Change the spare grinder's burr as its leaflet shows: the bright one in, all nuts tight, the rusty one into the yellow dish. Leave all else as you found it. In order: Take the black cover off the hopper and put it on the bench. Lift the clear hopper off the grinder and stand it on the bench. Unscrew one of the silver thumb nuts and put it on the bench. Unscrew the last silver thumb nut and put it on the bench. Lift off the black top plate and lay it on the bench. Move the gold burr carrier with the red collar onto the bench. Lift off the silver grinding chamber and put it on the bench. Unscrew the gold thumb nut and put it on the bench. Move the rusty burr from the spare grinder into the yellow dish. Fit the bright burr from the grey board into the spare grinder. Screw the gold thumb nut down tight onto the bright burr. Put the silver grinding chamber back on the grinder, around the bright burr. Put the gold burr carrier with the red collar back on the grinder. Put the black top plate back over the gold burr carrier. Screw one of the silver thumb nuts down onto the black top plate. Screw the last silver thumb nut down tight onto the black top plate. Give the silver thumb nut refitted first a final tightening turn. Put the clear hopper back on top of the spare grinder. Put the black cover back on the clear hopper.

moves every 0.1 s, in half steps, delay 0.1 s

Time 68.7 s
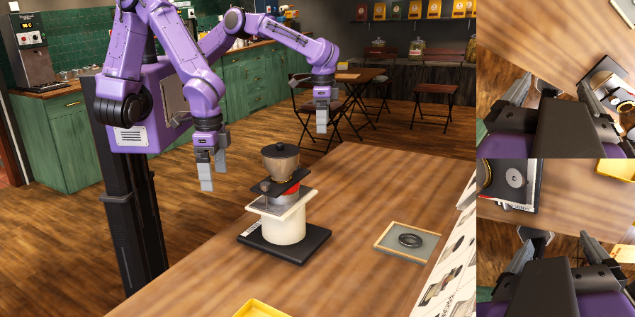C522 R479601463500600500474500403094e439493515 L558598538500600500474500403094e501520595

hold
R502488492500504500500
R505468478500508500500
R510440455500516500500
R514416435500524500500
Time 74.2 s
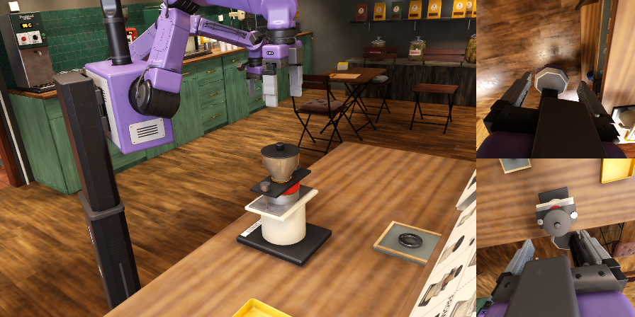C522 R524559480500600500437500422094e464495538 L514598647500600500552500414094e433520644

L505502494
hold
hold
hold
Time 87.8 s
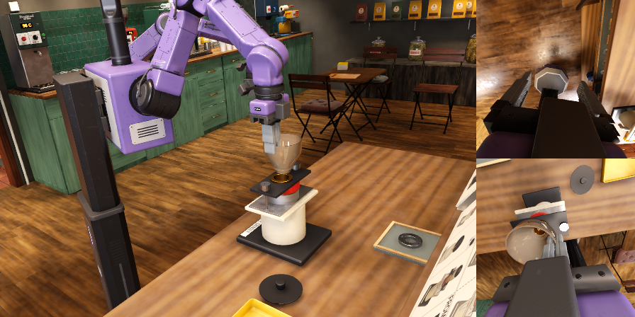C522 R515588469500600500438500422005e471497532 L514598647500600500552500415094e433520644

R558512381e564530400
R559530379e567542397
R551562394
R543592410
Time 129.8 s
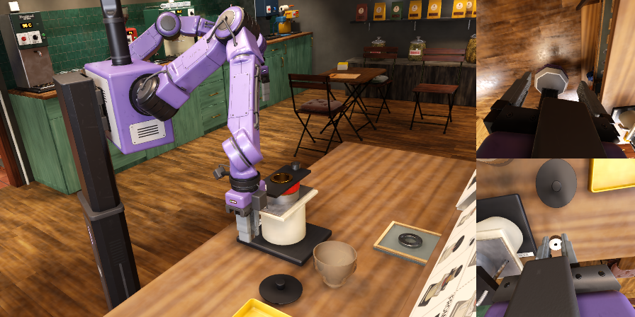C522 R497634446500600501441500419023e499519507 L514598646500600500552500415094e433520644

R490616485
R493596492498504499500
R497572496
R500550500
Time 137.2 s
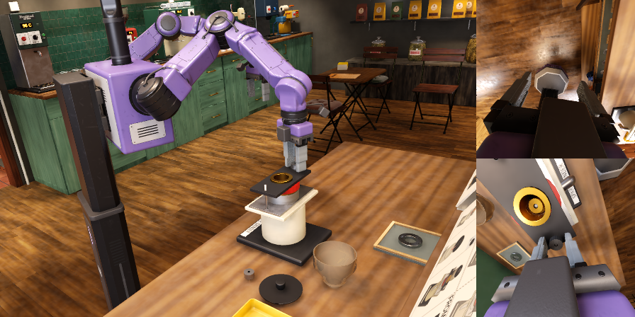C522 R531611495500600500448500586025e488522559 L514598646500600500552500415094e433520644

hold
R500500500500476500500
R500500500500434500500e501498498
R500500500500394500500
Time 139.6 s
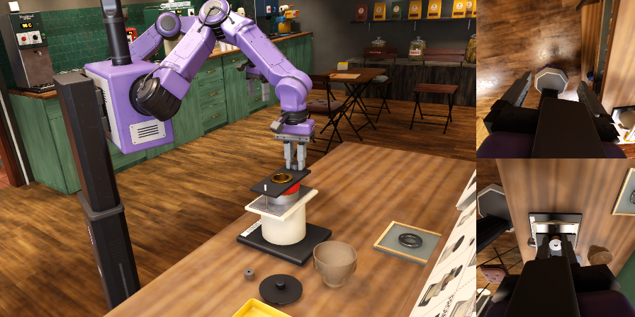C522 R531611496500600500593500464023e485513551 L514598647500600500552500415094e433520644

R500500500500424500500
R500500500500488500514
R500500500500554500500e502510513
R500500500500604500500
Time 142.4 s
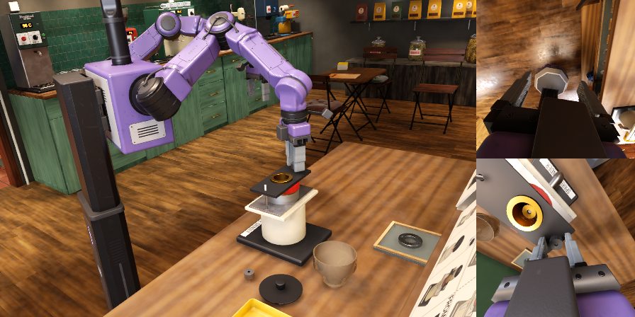C522 R531611495500600500479500598037e488523559 L514598646500600500552500415094e433520644

hold
R499500502500504500463
hold
hold
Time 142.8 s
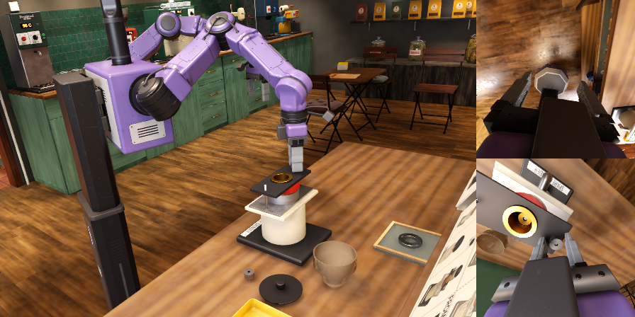C522 R531611495500600500496500600035e488523559 L514598646500600500552500415094e433520644

hold
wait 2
R498500499500454500500e500502500
R498500499500410500500
R498500499500374500500e499498497
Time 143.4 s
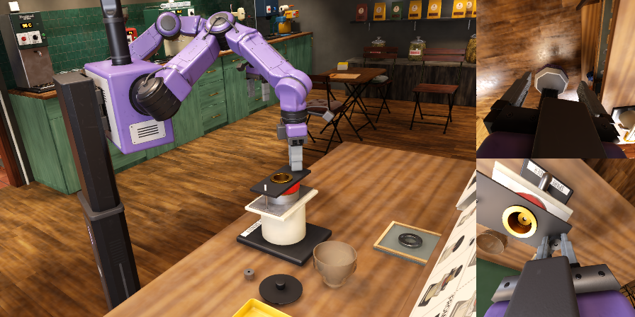C522 R531611496500600500492500600023e488523559 L514598646500600500552500415094e433520644

R498500499500360500500
R498500499500356500500e499496497
R500500500500356500500
R500500500500356500500e499494497
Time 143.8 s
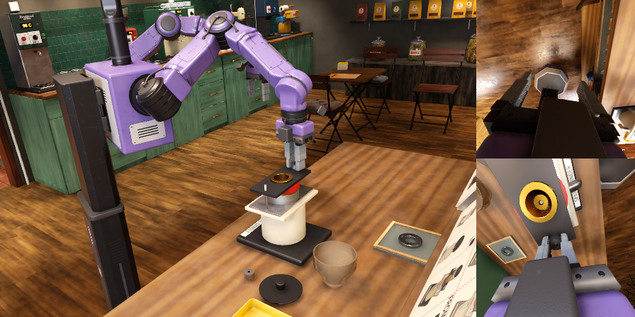C522 R531611496500600500428500569023e487522558 L514598646500600500552500415094e433520644

R500500500500356500500
R500500500500354500500e497494496
R500500500500354500500
R500500500500354500500e498494495
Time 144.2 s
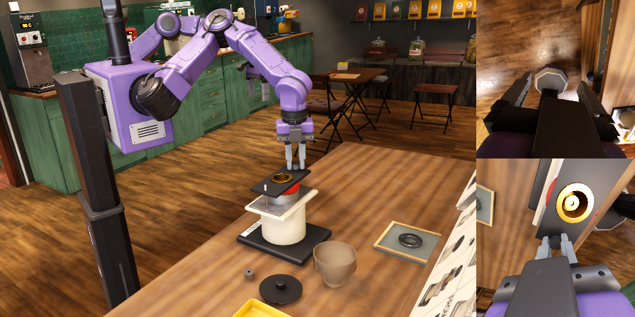C522 R531611496500600500400500496023e487520558 L514598646500600500552500415094e433520644

R500500500500354500500
R500500500500356500500e498492495
R500500500500356500500
R500500500500356500500e497490492
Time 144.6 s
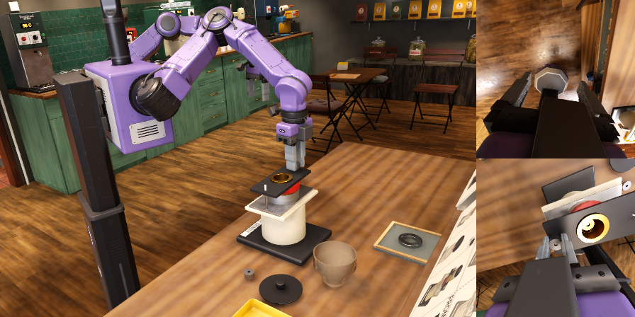C522 R531611496500600500434500425023e487519556 L514598646500600500552500415094e433520644

R500500500500354500500
R500500500500354500500e497488489
R500500500500354500500
R500500500500354500500e496486487
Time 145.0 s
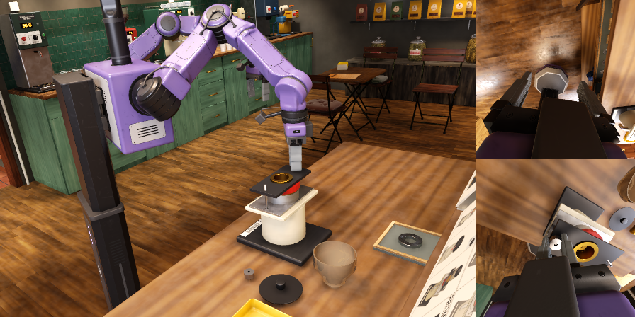C522 R531611496500600500508500400023e486517555 L514598646500600500552500415094e433520644

R500500500500354500500
R500500500500356500500e495486484
R500500500500356500500
R500500500500356500500e494484481
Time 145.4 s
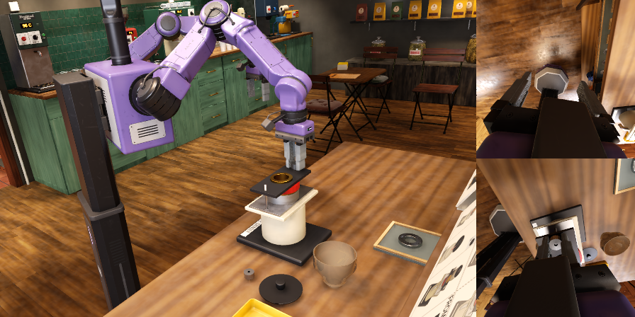C522 R531610496500600500578500437023e485514552 L514598646500600500552500415094e433520644

R500500500500362500500
R500500500500398500500
R500500500500450500514e499494493
R500500500500522500500
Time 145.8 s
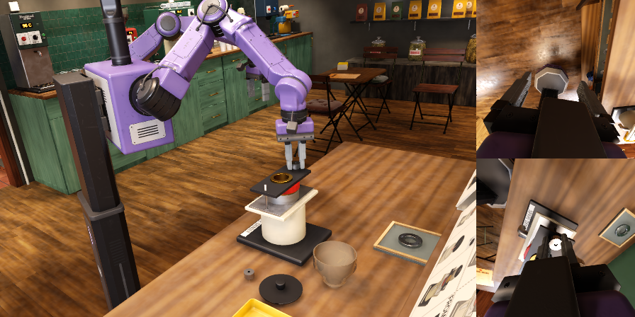C522 R531610495500600500600500506023e484511549 L514598646500600500552500415094e433520644

R500500500500582500500e507516517
R500500500500620500500
R500498500500638500500e509522523
R500500500500642500500
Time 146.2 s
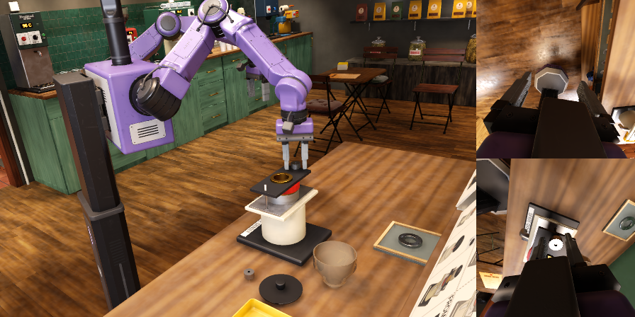C522 R531611495500600500598500480037e485512551 L514598646500600500552500415094e433520644

R499500502500644500500e506520519
R500500500500644500500e507520517
R500500500500646500500
R500500500500646500500e506516514
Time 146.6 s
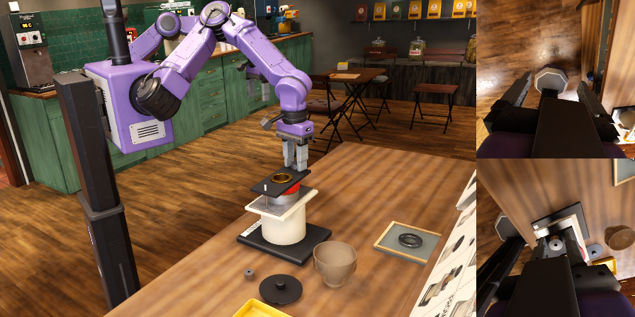C522 R531611496500600500554500416037e486516554 L514598646500600500552500415094e433520644

R500500500500646500500
R500500500501644498500e505516512
R500500500501644498500
R497500501500644500500e503514511
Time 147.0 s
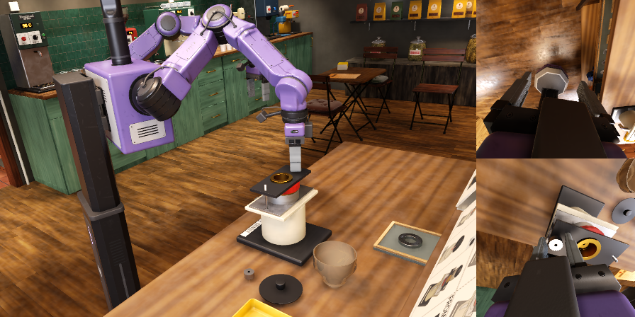C522 R531611495500600500476500403037e486518556 L514598646500600500552500415094e433520644

R500498500502644501500e504512509
R500500500500646500500
R500500500500646500500e503512508
R500500500500646500500
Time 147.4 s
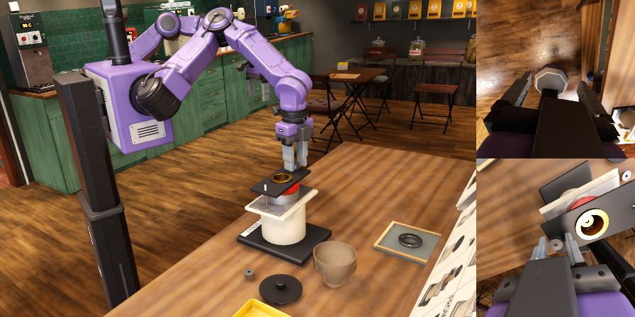C522 R531610496500600500414500449037e487520557 L514598646500600500552500415094e433520644

R498500499500644500500e503510508
R500500500500644500500
R500500500500644500500e503510508
R500500500500646500500
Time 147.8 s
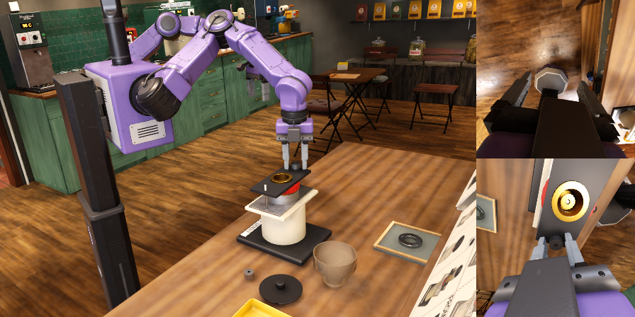C522 R531611495500600500404500527037e487521558 L514598646500600500552500415094e433520644

R500498500500646500500e501508507
R500498500500646500500
R500500500500638500500e501508507
R499500502500600500500
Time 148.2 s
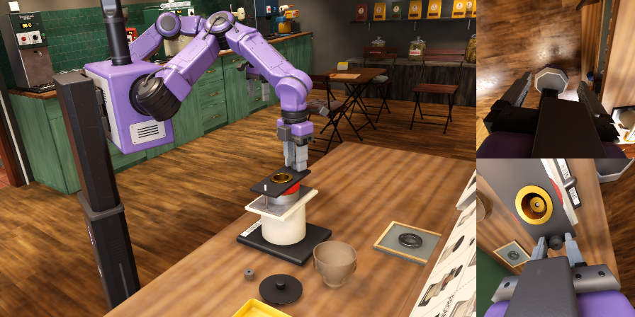C522 R531610495500600500453500588037e488522559 L514598646500600500552500415094e433520644

hold
R500500500500522500500
R498500499500506500463
hold
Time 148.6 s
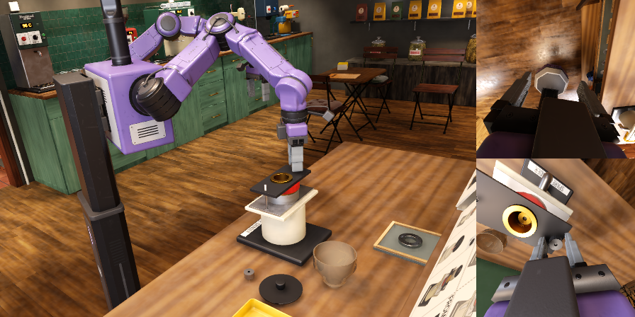C522 R531610496500600500495500600037e488523559 L514598646500600500552500415094e433520644

hold
hold
hold
hold
R500500500500456500500
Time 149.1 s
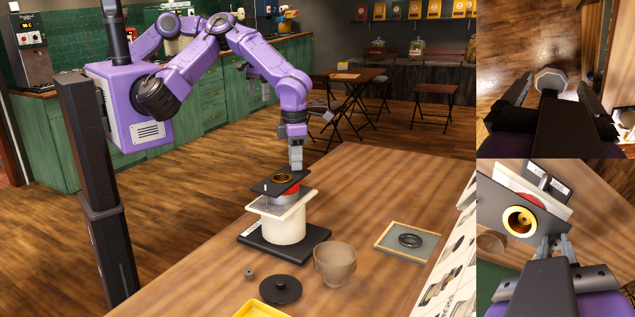C522 R531611496500600500495500600023e488523559 L514598646500600500552500415094e433520644

R500500500500410500500e500498500
R500500500500374500500
R500500500500360500500e498496499
R498500499500358500500
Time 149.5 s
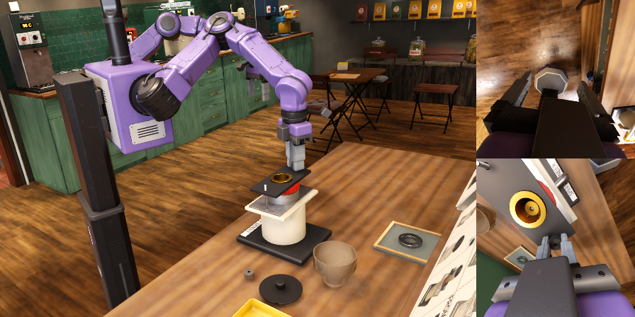C522 R531610496500600500451500587023e488523559 L514598646500600500552500415094e433520644

R498500499500356500500e498496499
R498500499500356500500
R498500499501354498500e499494497
R500500500501354498500
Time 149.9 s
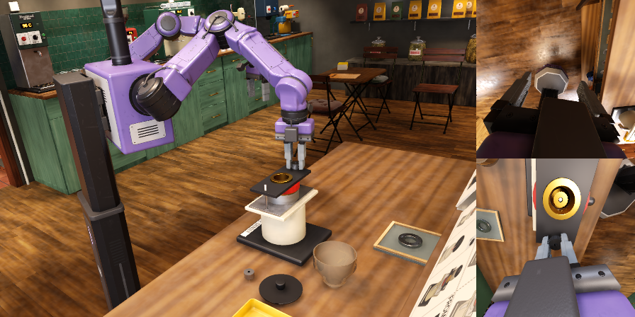C522 R531610496500600500403500526023e487521558 L514598646500600500552500415094e433520644

R500500500501354498500e498492495
R500500500501356498500
R500500500500356500500e497492494
R500500500500356500500
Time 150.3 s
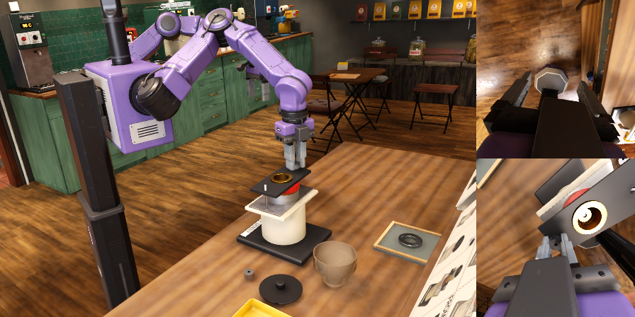C522 R531610496500600500415500448023e487520558 L514598646500600500552500415094e433520644

R500500500500354500500e497490492
R500500500500354500500
R500500500500354500500e497488489
R500500500500356500500e497488489
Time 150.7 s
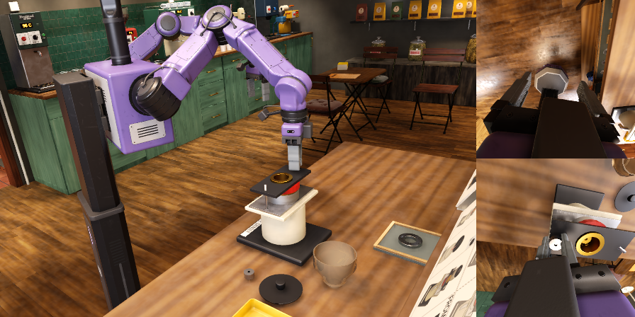C522 R531610496500600500478500402023e486518556 L514598646500600500552500415094e433520644

R500500500500356500500
R500500500500356500500e496486487
R500500500500354500500
R500500500500354500500e495486484
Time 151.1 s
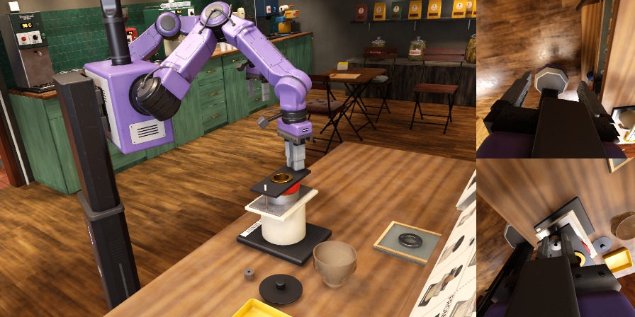C522 R531610496500600500555500416023e486516554 L514598646500600500552500415094e433520644

R500500500500354500500
R500500500500354500500e496484482
R500500500500362500500
R500500500500400500500
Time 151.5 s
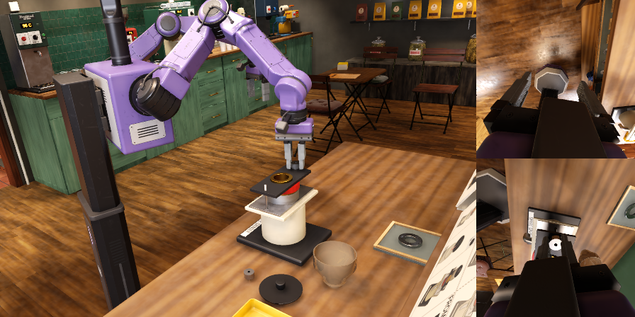C522 R531610496500600500598500482023e485513551 L514598646500600500552500415094e433520644

R500500500500450500514
R500500500500522500500e503506508
R500500500500582500500
R500500500500620500500e507522522
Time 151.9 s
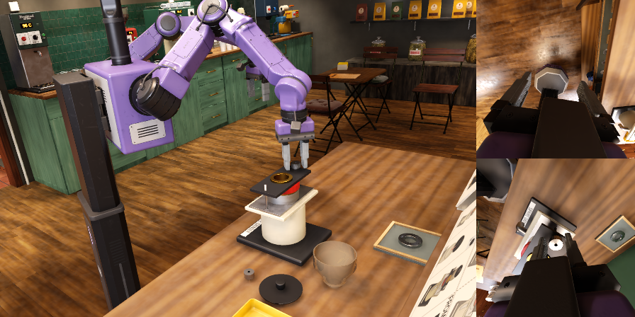C522 R531610495500600500600500505037e484511549 L514598646500600500552500415094e433520644

R500500500500638500500
R499500502502642501500e508522520
R500498500500644500500
R500498500500644500500e507518517
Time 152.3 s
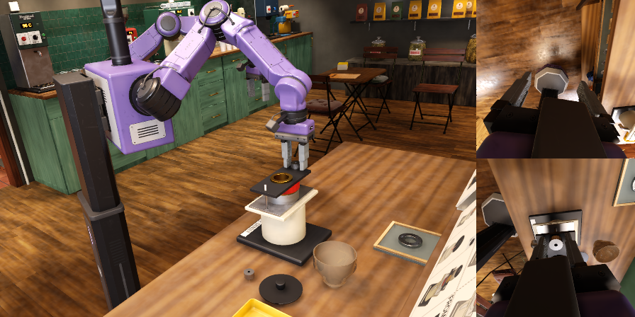C522 R531610496500600500577500436037e485514552 L514598646500600500552500415094e433520644

R500500500500646500500
R500500500500646500500e506518514
R500500500500646500500
R500500500500644500500e505516512
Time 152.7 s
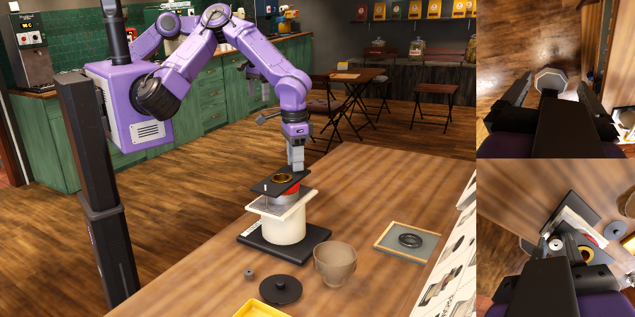C522 R531610496500600500506500400037e486517555 L514598646500600500552500415094e433520644

R500500500502644501500
R500500500502644501500e504512509
R498500499500646500500
R498500499500646500500e503514511
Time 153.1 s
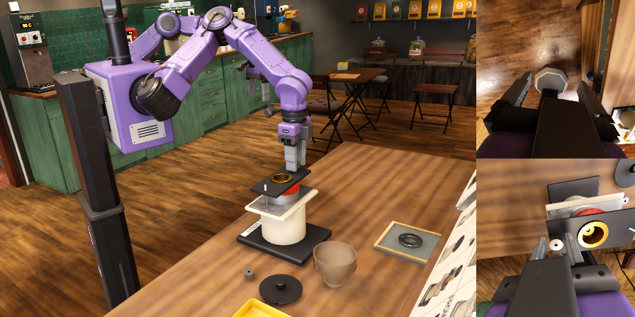C522 R531610496500600500433500426037e487519556 L514598646500600500552500415094e433520644

R499500502500646500500
R500500500500644500500e503510508
R500500500500644500500
R500500500500644500500e503510508
